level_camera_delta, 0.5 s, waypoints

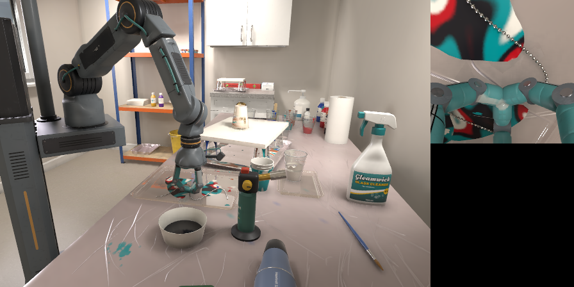R -70 391 770, 0 100 0, -44 0 -90, 0, tips 0 -6 134, 6 4 134, -7 4 134. Camera 401, 0 29 96, 100 -1 0

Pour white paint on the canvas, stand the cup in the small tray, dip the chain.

R499456500500500500500t500507495i490495493m510494493
